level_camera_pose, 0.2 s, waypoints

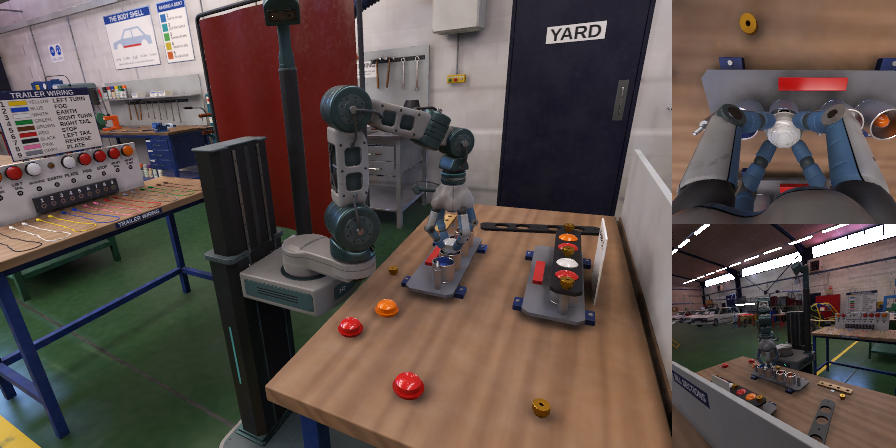R 277 421 951, 0 100 0, 96 0 27, 38, tips 0 -29 156, 29 0 157, 0 29 156, -29 0 157. Base. Camera 524, -2 35 94, 100 7 0
R569605488500600500596500527038t500500500i500500500m500500500r500500500 B500500500

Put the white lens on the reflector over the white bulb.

R569608488500600500596500527024t500509496i484500494m500484493r516500494
